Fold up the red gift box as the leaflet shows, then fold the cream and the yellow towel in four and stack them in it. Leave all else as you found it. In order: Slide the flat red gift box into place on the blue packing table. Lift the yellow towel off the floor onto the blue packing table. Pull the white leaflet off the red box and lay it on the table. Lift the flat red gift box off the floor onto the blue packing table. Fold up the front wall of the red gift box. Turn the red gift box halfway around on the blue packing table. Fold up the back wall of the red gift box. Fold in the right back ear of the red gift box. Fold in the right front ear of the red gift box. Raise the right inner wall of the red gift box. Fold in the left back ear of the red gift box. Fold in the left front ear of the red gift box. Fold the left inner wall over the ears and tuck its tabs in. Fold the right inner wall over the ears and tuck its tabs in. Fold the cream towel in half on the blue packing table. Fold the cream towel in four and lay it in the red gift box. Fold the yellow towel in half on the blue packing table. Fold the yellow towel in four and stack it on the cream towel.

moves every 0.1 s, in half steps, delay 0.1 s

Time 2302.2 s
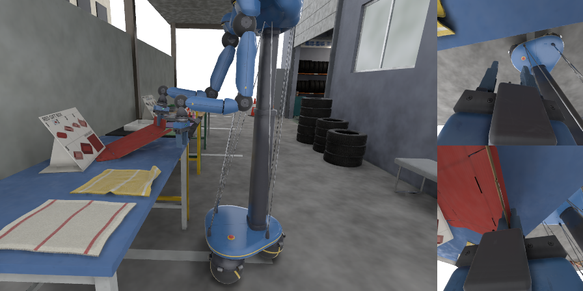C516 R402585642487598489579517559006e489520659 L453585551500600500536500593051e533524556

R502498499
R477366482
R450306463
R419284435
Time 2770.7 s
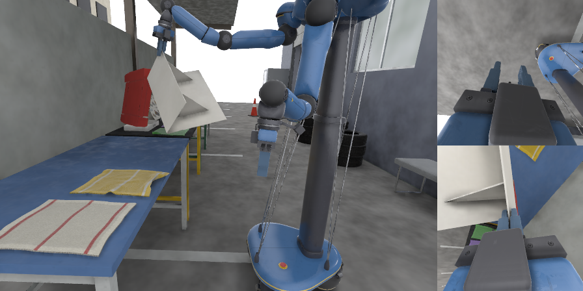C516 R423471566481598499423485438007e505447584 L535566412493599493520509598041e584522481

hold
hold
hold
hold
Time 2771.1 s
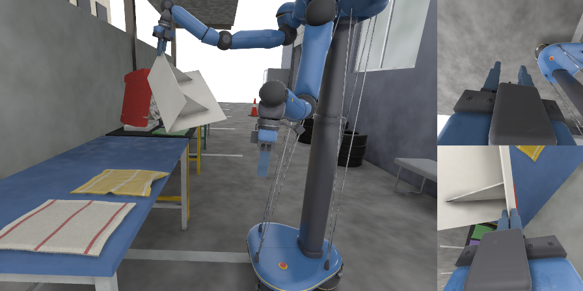C516 R423471566481598499423485438007e505447584 L535566412493599493520509598041e584522481

hold
hold
R503496501492546498500
R503496501483592499500
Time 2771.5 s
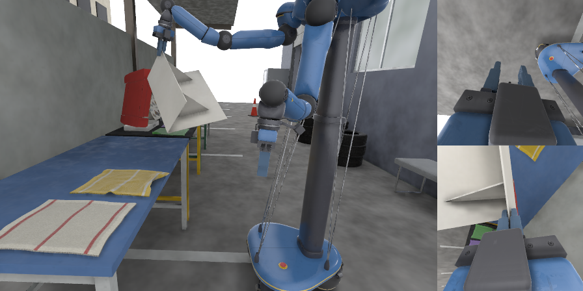C516 R423471566481598499416484449007e505446584 L535566412493599493520509598041e584522481

R502496499478608499500
R502498499478606499500
R503496501480604498500
R503496501480604498500
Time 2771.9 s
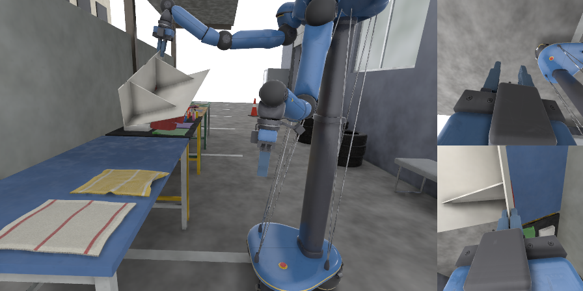C516 R423471566481598500406482530007e505446584 L535566412493599493520509598041e584522481

R502496499478604499500
R502496499478604499500
R503496501478606499500
R503496501481592500500
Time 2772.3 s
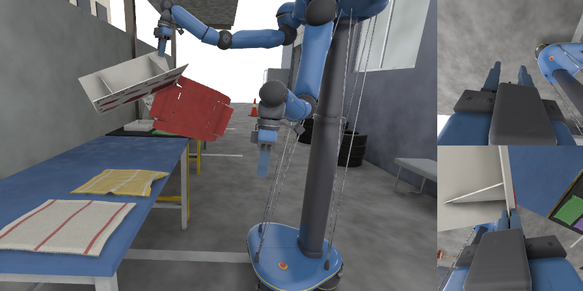C516 R423471566482598500458492591007e505446584 L535566412493599493520509598041e584522481

R503496501496514500500
R502496499511432502500
R502496499518396503500
R501496502521394503500
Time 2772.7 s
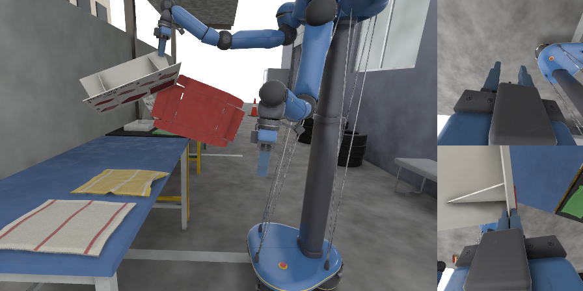C516 R424471566481598499435488575007e505447584 L535566412493599493520509598041e584522481

R501496502520396502500
R502498499518398503500
R502496499518396503500
R503496501520394502500
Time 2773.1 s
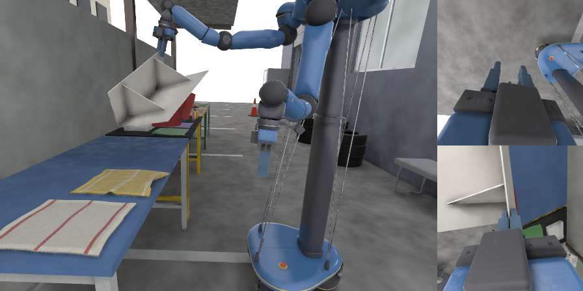C516 R423471566480598499402480503007e505447584 L535566412493599493520509598041e584522481

R503496501522394501500
R502496499522396501500
R502496499522394501500
R503496501517408501500
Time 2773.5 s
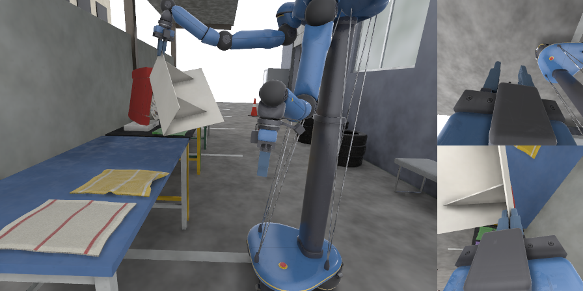C516 R423471566481598500432486428007e505447584 L535566412493599493520509598041e584522481

R503498501503484501500
R501498502487568499500
R502496499480604498500
R503494501480608498500
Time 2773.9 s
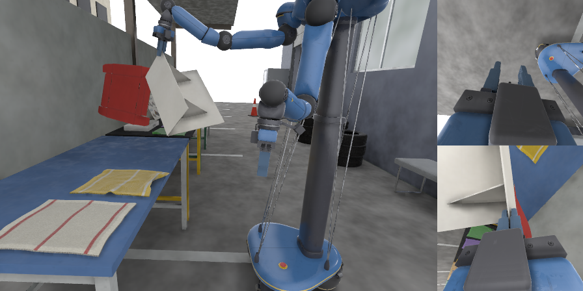C516 R423471566481598499415483450007e505447584 L535566412493599493520509598041e584522481

R503496501480604498500
R503496501480604498500
R502496499481604500500
R502496499479604501500
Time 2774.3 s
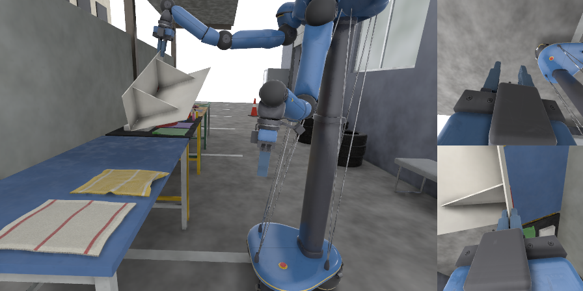C516 R423471566481598500406482530007e505446584 L535566412493599493520509598041e584522481

R503496501478604499500
R501498502478606499500
R503498501478606499500
R503496501480590498500
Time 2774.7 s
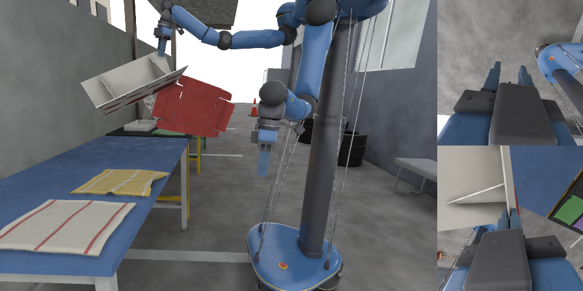C516 R423471566481598500459492591007e505447584 L535566412493599493520509598041e584522481

R502496499496514500500
R502496499511434502500
R502496499517398501500
R501496502520394502500
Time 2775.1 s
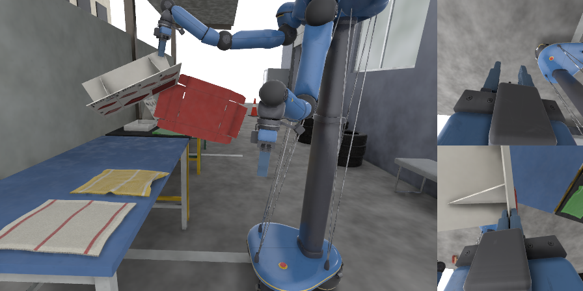C516 R423471566481598499436489576007e505447584 L535566412493599493520509598041e584522481

R501496502521394503500
R503496501520394502500
R503496501522394501500
R502496499522394501500
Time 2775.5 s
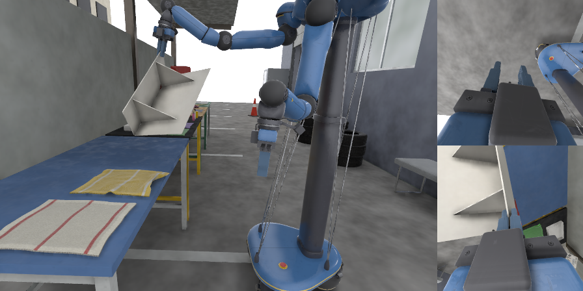C516 R423471566481598499402481503007e505447584 L535566412493599493520509598041e584522481

R502496499522394501500
R502496499521392503500
R502496499521392503500
R503498501519408500500
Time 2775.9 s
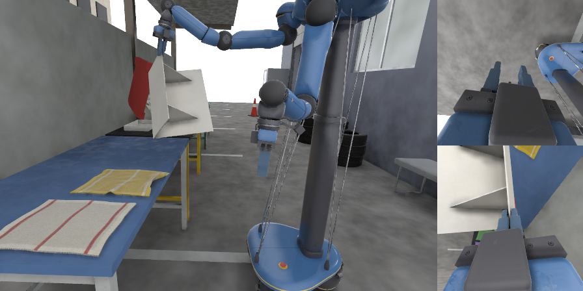C516 R423471566480598499432486428007e505447584 L535566412493599493520509598041e584522481

R503496501504484500500
R501496502488564500500
R501496502481604500500
R503496501481610500500
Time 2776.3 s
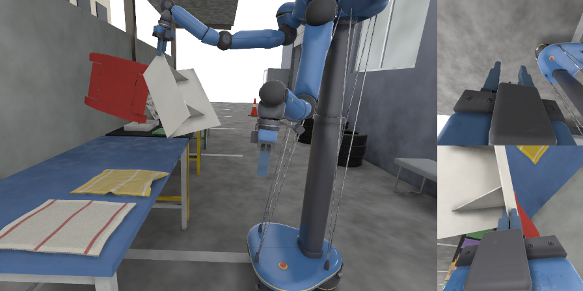C516 R423471566481598499416483449007e505447584 L535566412493599493520509598041e584522481

R503496501481608500500
R503498501478606499500
R503496501478606499500
R503496501480606498500
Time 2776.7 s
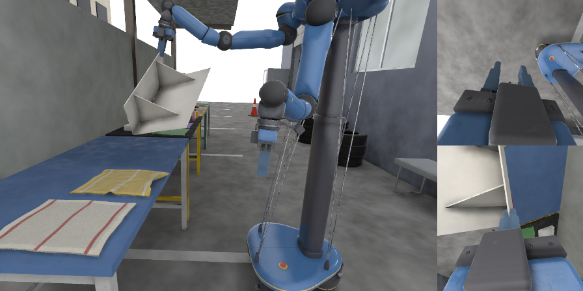C516 R423471566481598499404481520003e505447584 L535566412493599493520509598041e584522481

R502496499480604498500
R502496499477606498500
R503496501477606498500
R503496501480590498500
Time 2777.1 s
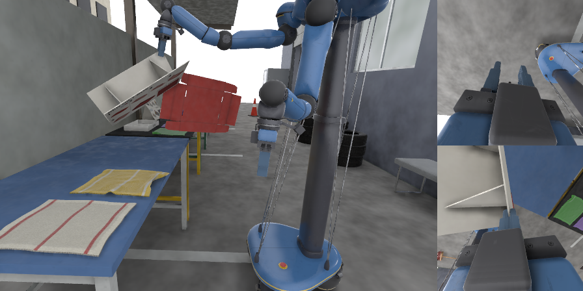C516 R423471566481598500459492591003e505446584 L535566412493599493520509598041e584522481

R502496499494514499500
R503496501510432501500
R503496501517396501500
R501496502521392503500
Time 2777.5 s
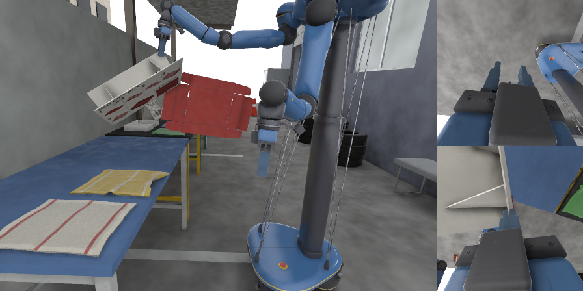C516 R424471566482598499435489575003e505446584 L535566412493599493520509598041e584522481

R502496499521396503500
R502498499520396502500
R503498501520396502500
R503496501520396502500
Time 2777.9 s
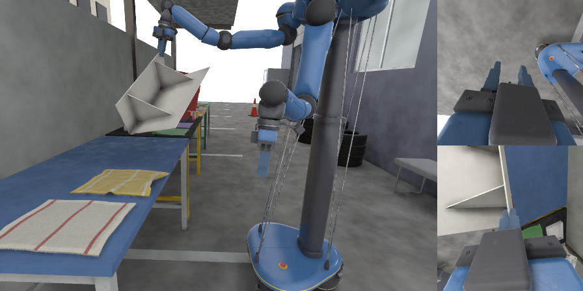C516 R424471566481598499402482502003e505447584 L535566412493599493520509598041e584522481

R500496500520396502500
R500496500520402502500
R503496501513440501500
hold
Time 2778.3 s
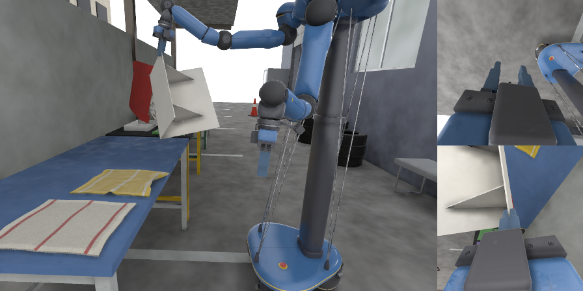C516 R423471566481598500422485439002e505447584 L535566412493599493520509598041e584522481

R502496499500498500500
hold
R503496501
hold
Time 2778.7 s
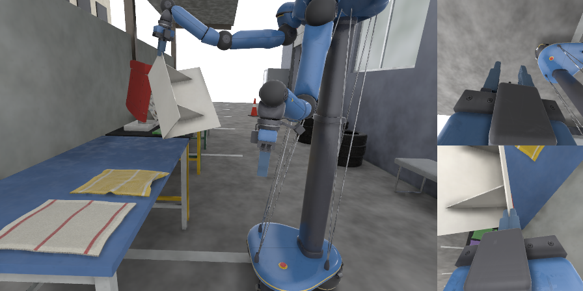C516 R423471566481598499423484438003e505447584 L535566412493599493520509598041e584522481

hold
hold
hold
hold
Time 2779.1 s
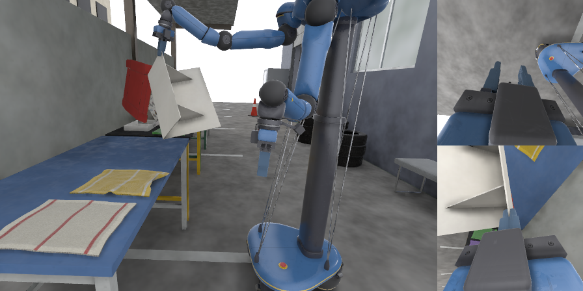C516 R423471566481598499423485438003e505447584 L535566412493599493520509598041e584522481

hold
R503498501502498499500
hold
hold
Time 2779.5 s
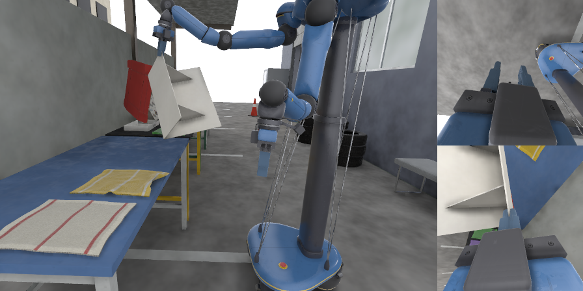C516 R423471566481598499424485437003e505447584 L535566412493599493520509598041e584522481

hold
hold
hold
hold
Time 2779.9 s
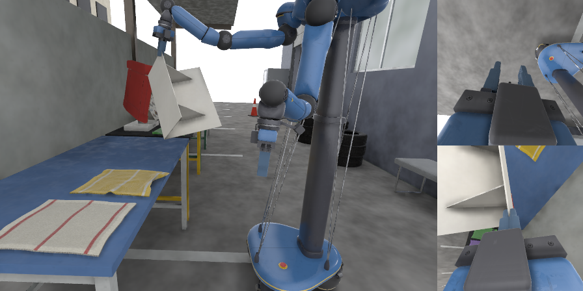C516 R423471566481598499423485438003e505447584 L535566412493599493520509598041e584522481

hold
hold
hold
hold
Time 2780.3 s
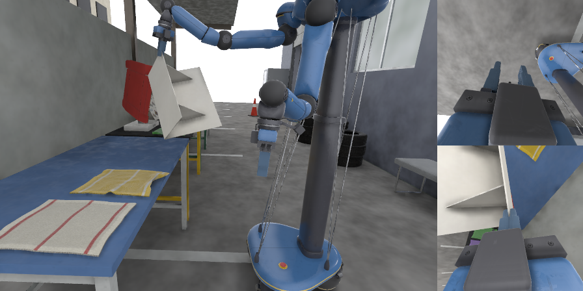C516 R424471566482598500423486438003e505446584 L535566412493599493520509598041e584522481

hold
R503496501
hold
hold
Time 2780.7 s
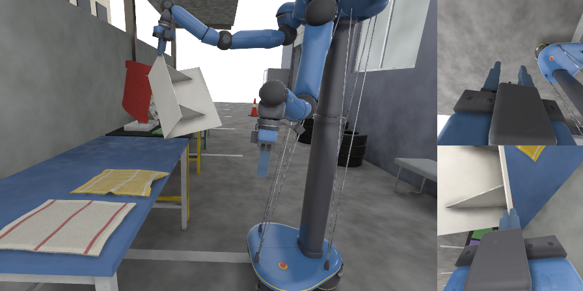C516 R423471566481598499424485437002e505447584 L535566412493599493520509598041e584522481

hold
hold
hold
hold
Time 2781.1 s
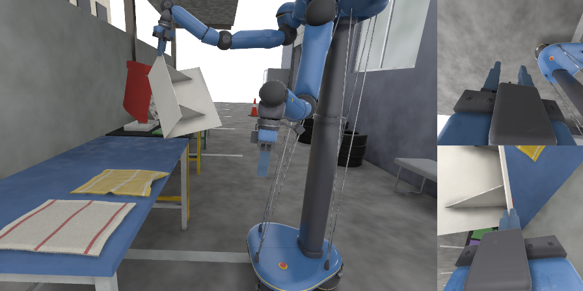C516 R423471566481598499424485437003e505447584 L535566412493599493520509598041e584522481

hold
hold
hold
hold
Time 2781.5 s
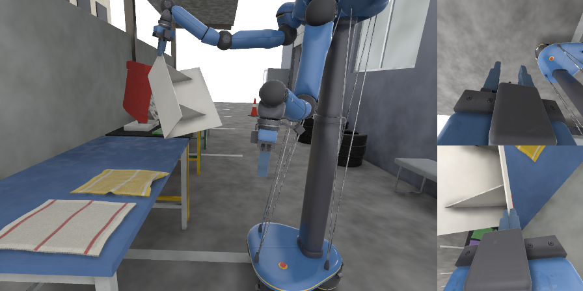C516 R423471566481598499423485438003e505446584 L535566412493599493520509598041e584522481

hold
hold
hold
hold
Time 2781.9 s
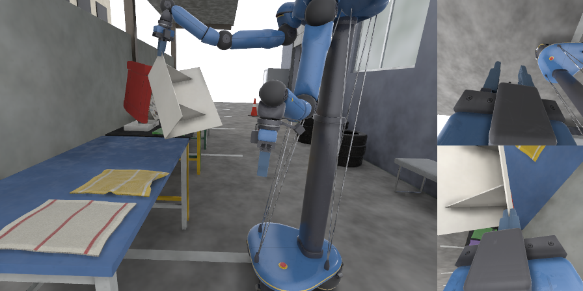C516 R423471566481598499424485437003e505447584 L535566412493599493520509598041e584522481

hold
hold
hold
hold
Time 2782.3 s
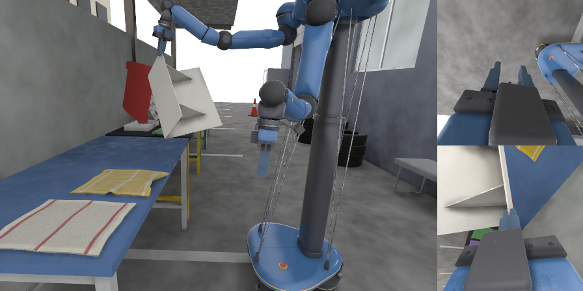C516 R423471566481598499423485438003e505447584 L535566412493599493520509598041e584522481

hold
hold
hold
hold
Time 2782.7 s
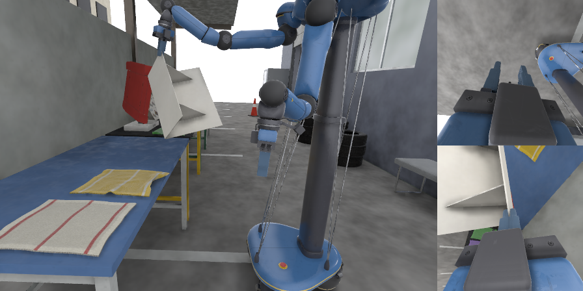C516 R423471566481598499424485437003e505446584 L535566412493599493520509598041e584522481

hold
hold
hold
hold
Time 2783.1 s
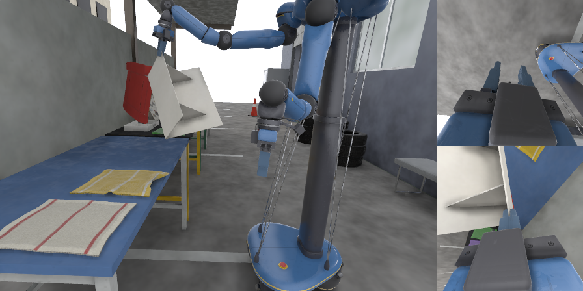C516 R423471566481598499423485438003e505446584 L535566412493599493520509598041e584522481

hold
hold
hold
hold
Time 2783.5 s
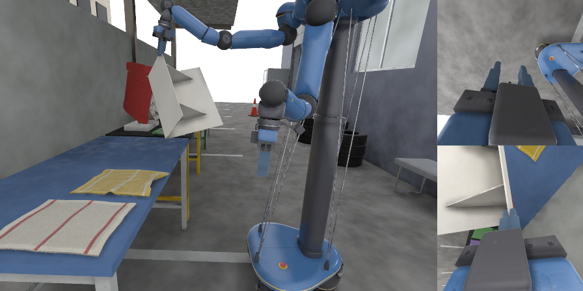C516 R424471566482598500423485438003e505446584 L535566412493599493520509598041e584522481

hold
hold
hold
hold
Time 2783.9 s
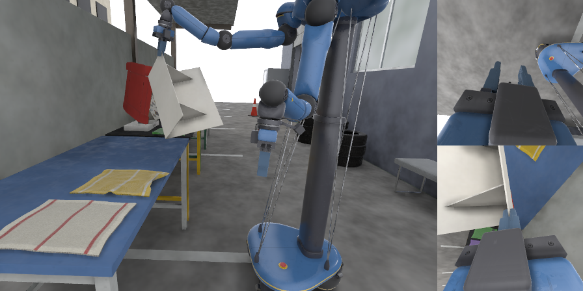C516 R423471566481598499423485437003e505446584 L535566412493599493520509598041e584522481

hold
hold
hold
hold
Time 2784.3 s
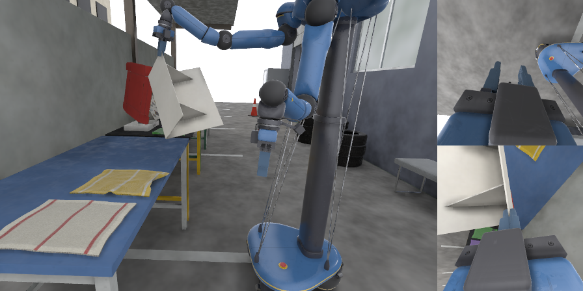C516 R423471566481598499423485437002e505446584 L535566412493599493520509598041e584522481

hold
hold
hold
hold
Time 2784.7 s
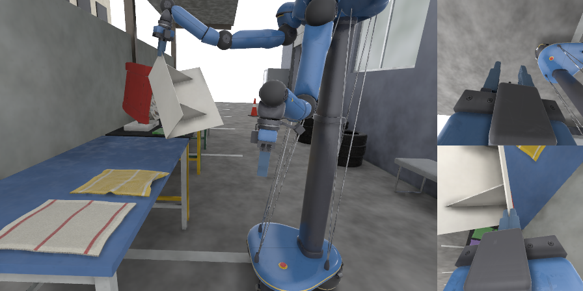C516 R423471566482598500423486438002e505446584 L535566412493599493520509598041e584522481

hold
hold
hold
hold
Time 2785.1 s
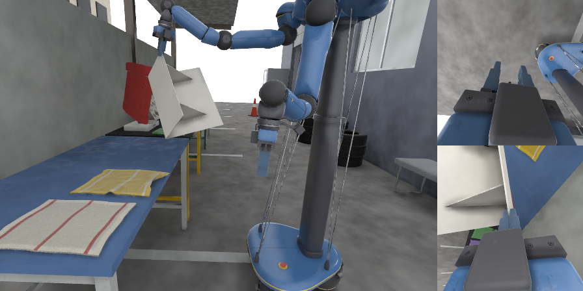C516 R423471566481598499424485437003e505447584 L535566412493599493520509598041e584522481

hold
hold
hold
hold
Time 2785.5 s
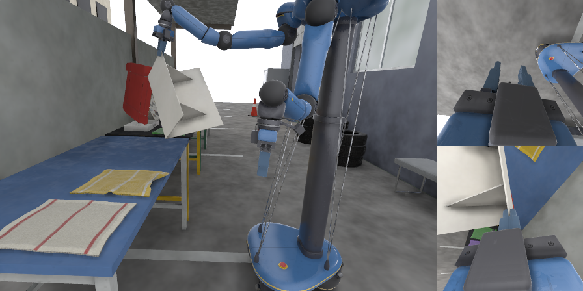C516 R423471566481598500423485438003e505446584 L535566412493599493520509598041e584522481

hold
hold
hold
hold
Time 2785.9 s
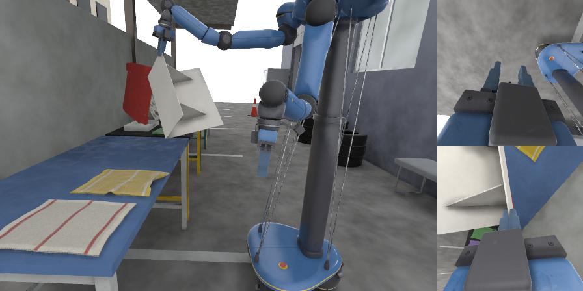C516 R423471566481598499423485438003e505446584 L535566412493599493520509598041e584522481

hold
R501496502496524500500
R503496501491550501500
R503496501487576501500
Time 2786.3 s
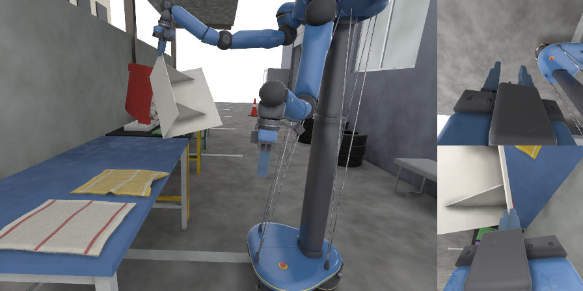C516 R423471566481598499413482454003e505447584 L535566412493599493520509598041e584522481

R503498501483596499500
R502496499480604498500
R503496501480604498500
R503496501480604498500
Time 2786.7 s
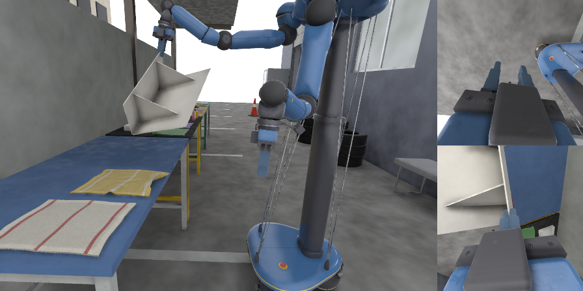C516 R423471566481598500406482530003e505447584 L535566412493599493520509598041e584522481

R503498501480604498500
R503498501477606498500
R502496499477602498500
R503496501480582498500
